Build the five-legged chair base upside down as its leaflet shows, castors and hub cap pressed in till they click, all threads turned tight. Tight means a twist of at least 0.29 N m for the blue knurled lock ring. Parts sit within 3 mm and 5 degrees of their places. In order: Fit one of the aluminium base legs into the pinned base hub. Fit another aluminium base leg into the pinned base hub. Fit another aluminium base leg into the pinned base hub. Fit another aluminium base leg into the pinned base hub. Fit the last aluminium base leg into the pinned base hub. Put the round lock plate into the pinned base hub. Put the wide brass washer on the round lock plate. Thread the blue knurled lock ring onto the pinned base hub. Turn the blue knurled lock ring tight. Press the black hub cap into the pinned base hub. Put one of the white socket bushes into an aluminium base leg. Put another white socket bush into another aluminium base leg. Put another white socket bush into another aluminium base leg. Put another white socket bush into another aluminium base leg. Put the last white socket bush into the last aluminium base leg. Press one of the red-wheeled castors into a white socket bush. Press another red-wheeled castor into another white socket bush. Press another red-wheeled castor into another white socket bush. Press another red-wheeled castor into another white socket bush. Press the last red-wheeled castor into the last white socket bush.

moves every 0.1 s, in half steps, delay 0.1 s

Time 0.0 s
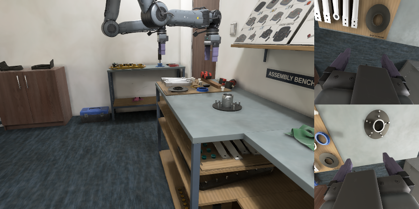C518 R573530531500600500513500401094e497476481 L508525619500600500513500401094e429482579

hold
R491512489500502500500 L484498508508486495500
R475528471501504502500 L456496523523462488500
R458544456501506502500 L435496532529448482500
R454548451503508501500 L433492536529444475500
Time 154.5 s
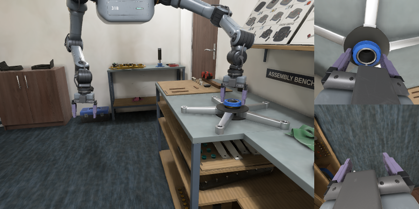C518 R398598506490599493401490491094e369504583 L589577484500600500413500550088e588474548

L501500502500390500500
L500500500500412500460
L500500500500456500460
L500500500500490500460
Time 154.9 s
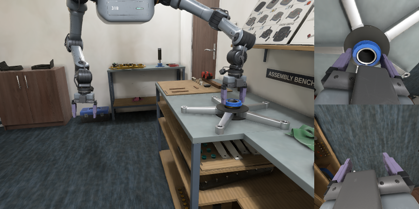C518 R398598506490599493401490491094e369504583 L589577484500600500403500474088e587478550

L500500500500500500500
hold
L500500500500500500460
L500500500500500500490
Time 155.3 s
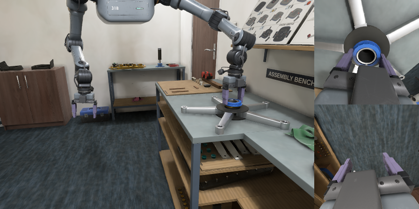C518 R398598506490599493401490491094e369504583 L589577484500600500405500469077e587478550

L500500500500500500490
L500500500500522500490
L500500500500568500500
L500500500500600500500e508480490
L500500500500610500500
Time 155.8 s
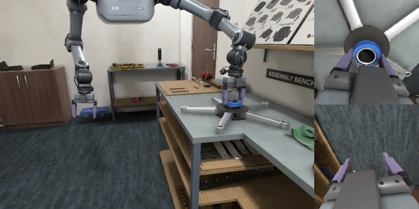C518 R398598506490599493401490491094e369504583 L589577484500600500400500493077e587477550

L500500500500612500500
L500500500500612500500
L500500500500612500500
L500500500500612500500
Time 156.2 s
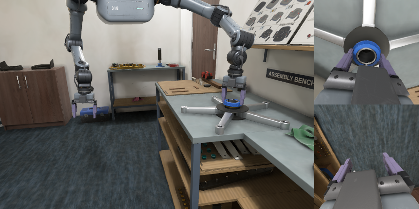C518 R398598506490599493401490491094e369504583 L589577484500600500429500571077e588473548

L500500500500612500500e504478488
L500500500500612500500
L500500500500612500500
L500500500500612500500
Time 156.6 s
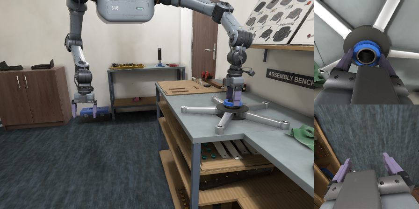C518 R398598506490599493401490491094e369503583 L589577484500600500508500600077e589468546

L500500500500612500500
L500500500500612500500
L500500500500612500500
L500500500500612500500e501476483
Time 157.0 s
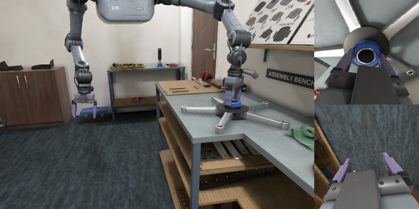C518 R398598506490599493401490491094e369503583 L589578484500600500581500559077e590465544

L500500500500612500500
L500500500500612500500
L500500500500612500500
L500500500500612500500
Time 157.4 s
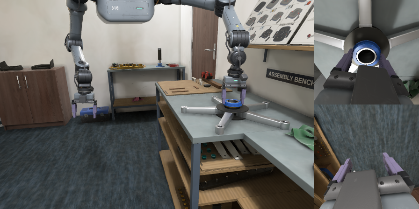C518 R398598506490599493401490491094e369503583 L589578484500600500597500476077e590460540

L500500500500612500500
L500500500500612500500
L500500500500612500500
L500500500500612500500
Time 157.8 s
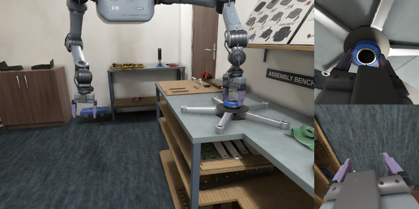C518 R398598506490599493401490491094e369503583 L589578484500600500545500411077e589456537

L500500500500590500500
L500500500500544500500
L500500500500512500500
hold
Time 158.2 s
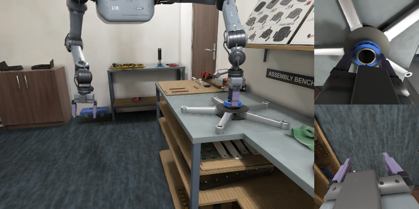C518 R398598506490599493401490491094e369503583 L589578484500600500484500401077e589453534

hold
L500500500500500500511
hold
hold
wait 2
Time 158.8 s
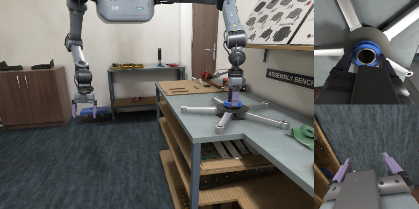C518 R398598506490599493401490491094e369503583 L589578484500600500483500401085e588453534

hold
L500500500500478500500
L500500500500432500500e504510510
L500500500500400500500
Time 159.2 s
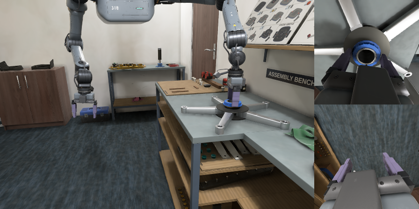C518 R398598506490599493401490491094e369503583 L589578484500600500490500401088e589453534

L500500500500392500500
L500500500500390500500
L502500499500388500500
L500500500500388500500
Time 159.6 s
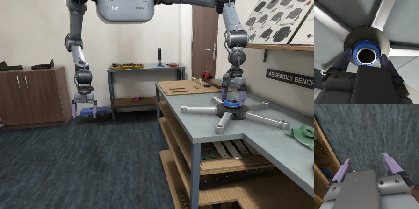C518 R398598506490599493401490491094e369503583 L589578484500600500565500424088e590457538

L500500500500390500500
L500500500500390500500
L500500500500390500500e500514512
L500500500500390500500
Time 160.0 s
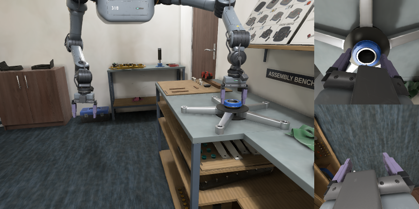C518 R398598506490599493401490491094e369503583 L589578484500600500600500499088e590462542

L500500500500390500500
L500502500500388500500
L500502500500388500500
L500500500500390500500
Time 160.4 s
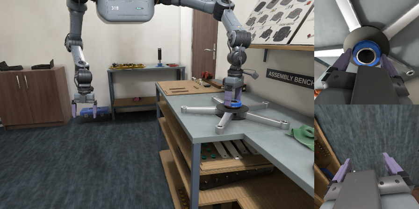C518 R398598506490599493401490491094e369503583 L589578484500600500566500575088e590466544

L500500500500390500500
L500500500500390500500e498512504
L500500500500390500500
L499498498500390500500
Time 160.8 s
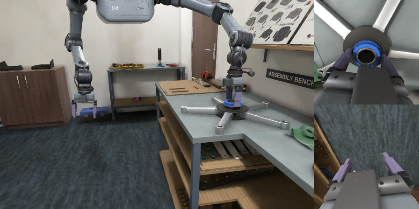C518 R398598506490599493401490491094e369503583 L589578484500600500486500599088e589470547

L498500501500388500500
L500502500500388500500
L500502500500390500500
L500500500500412500460
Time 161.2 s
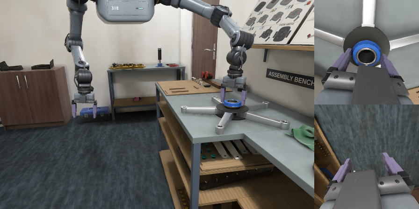C518 R398598506490599493401490491094e369503583 L589578484500600500416500554088e588474549

L500500500500456500460
L500500500500488500460
hold
L500498500500500500460
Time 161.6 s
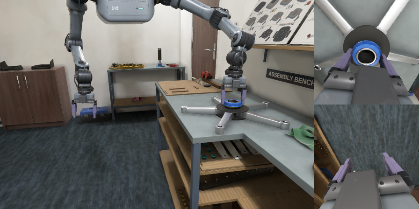C518 R398598506490599493401490491094e369503583 L589578484500600500401500516078e587476549

L500498500500500500490
L500498500500522500490
L500500500500566500490
L500500500500600500500
